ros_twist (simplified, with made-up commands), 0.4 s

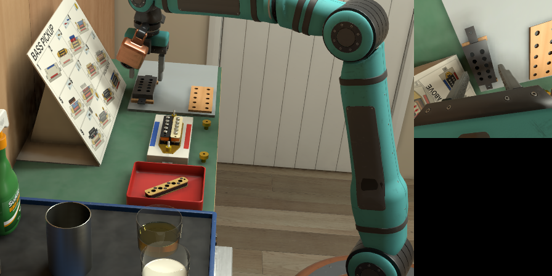R 708 -306 63, 0 1 -100, -100 2 0, 66. Camera 448 1371 858, 4 -86 -50, -99 -9 7

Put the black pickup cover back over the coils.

twist: {linear: {x: 0.001, y: 0.000, z: -0.008}, angular: {x: -0.01, y: 0.00, z: 0.02}}
gripper: {position: 0.066}
